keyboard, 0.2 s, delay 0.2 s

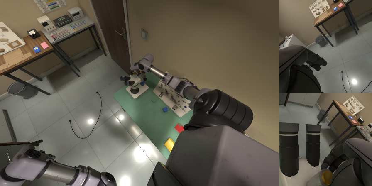R -41 735 522, 2 100 1, -97 1 26, 39, tips 16 20 124, 23 74 125, 5 74 125, -13 74 121, -34 75 109. L -482 571 -63, 0 100 0, 84 0 -54, 96, tips 15 12 123, 26 -105 124, 5 -106 125, -16 -106 122, -40 -102 103. Base. Head -57 66. Camera 1057, 0 91 41, 100 0 0

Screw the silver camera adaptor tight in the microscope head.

R> q22
